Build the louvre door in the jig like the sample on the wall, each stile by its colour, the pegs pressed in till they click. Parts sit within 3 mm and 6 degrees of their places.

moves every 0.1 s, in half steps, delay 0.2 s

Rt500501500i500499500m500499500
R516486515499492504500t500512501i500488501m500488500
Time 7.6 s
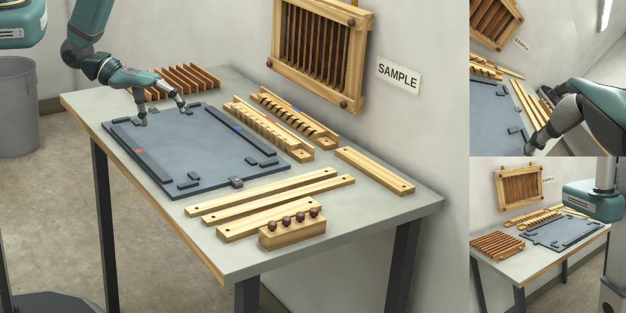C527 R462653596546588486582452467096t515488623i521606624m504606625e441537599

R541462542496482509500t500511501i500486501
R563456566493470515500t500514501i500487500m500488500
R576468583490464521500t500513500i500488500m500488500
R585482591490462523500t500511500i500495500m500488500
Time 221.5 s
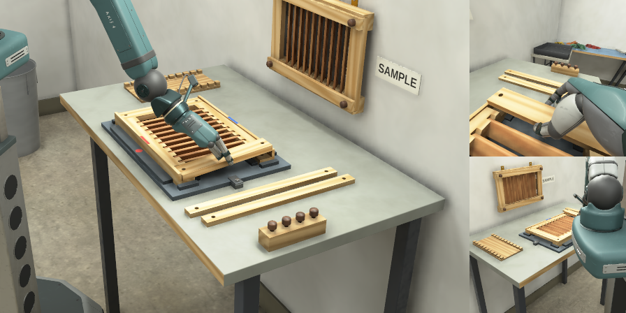C527 R496680599549582529550501414026t515518624i515573625m506545562e411564625

R498510502
R500510502
R499508504
R499504506500500498500
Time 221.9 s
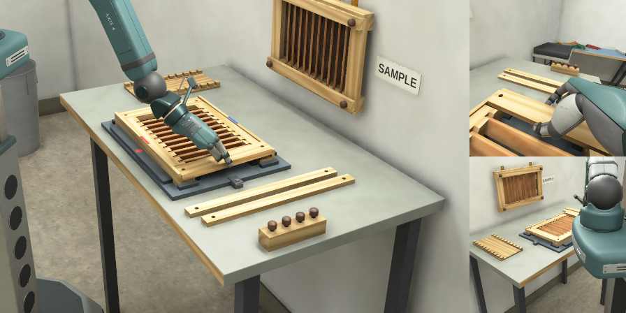C527 R496682599549582529550501414026t515518624i515573625m506545562e411565624

R497500508
R499500508502500498500
hold
hold
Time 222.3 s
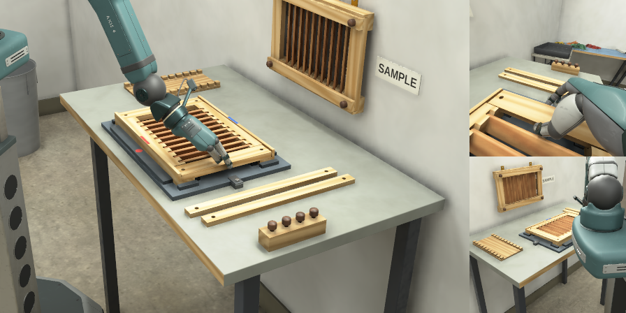C527 R496683600550582529550500414026t515518624i515573625m506545562e412566625

R500500502500500500500
hold
Rt501508499i501492499
Rt500503500i500497500
Rt500499500i500501500
Rt500497500i500503500
Rt500495500i500504500
Rt500496500
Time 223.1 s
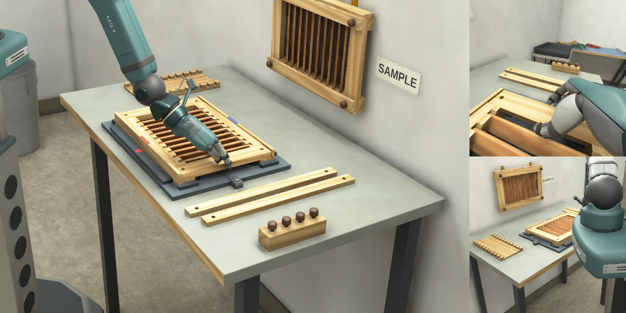C527 R496683600550581530550501413027t514517624i515574626m506545562e412565625

Rt500495500
hold
Rt500494500
Rt500493500
Rt500492500
Rt500492500
Rt500491500
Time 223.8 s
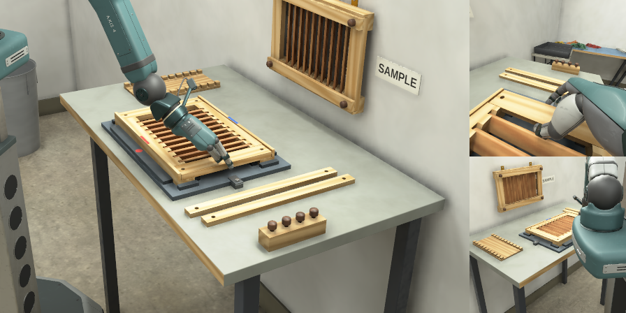C527 R496683600550581530550501413030t514516624i515578626m506545562e412565625

hold
Rt500491500
R500496500t501490500
R507468493498498502500
R519440483495496503500t501501501i500494500m500499512
R548448458491494506500
R575478432486490510500t500508501i500498500
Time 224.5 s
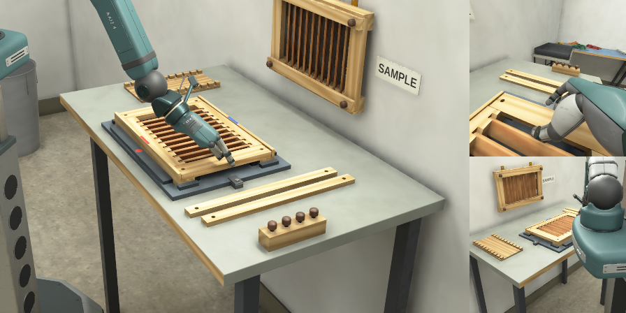C527 R497679599549582529551500414037t515509624i515578626m506544563e411564625

R592502421483486513500t500506499i501495499m500501502
R587510424482486511500t500504500i500498500m500500501
R563528442486490508500t500505500
R538546460491494504500t500502500i500499500
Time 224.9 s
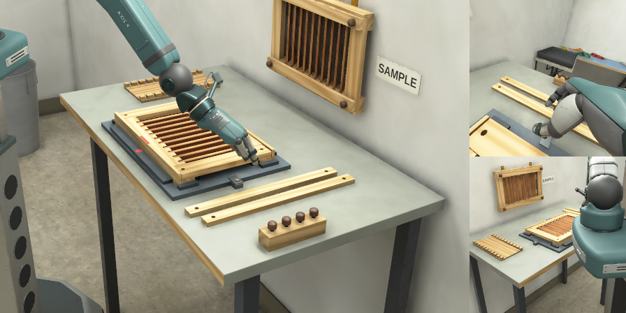C527 R514675585539589524558496419024t515518624i515571625m507544574e413573621

R520548479t500506499i501494499m500500498
R507534493t500501500i500501500m500501500
R500516498i500502500
Rm500500501
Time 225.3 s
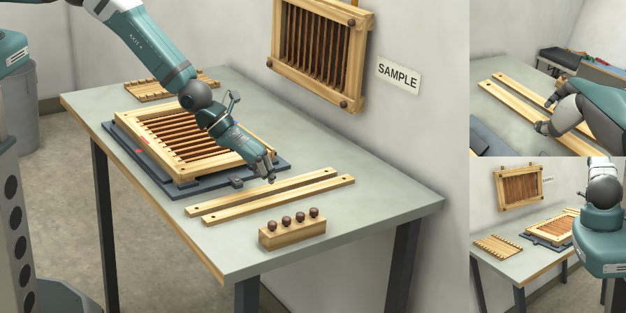C527 R520683579536591521561494421018t515522624i516569625m507543573e416585619

hold
hold
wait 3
R500510500
R500520500
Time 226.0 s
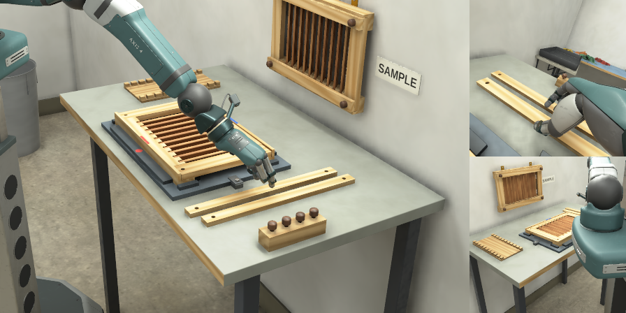C527 R520684579537590521561494421021t515521624i515572625m507543574e416587618

R500528500
R500526500
R500516500
hold
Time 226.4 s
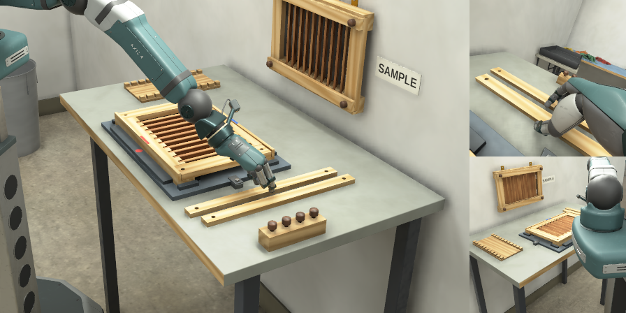C527 R520689579537590521561494421021t515521624i515572625m507543574e417591618

hold
Rt500506500i500496500
hold
Rt500506500i500496500
Rt500505500i500496500
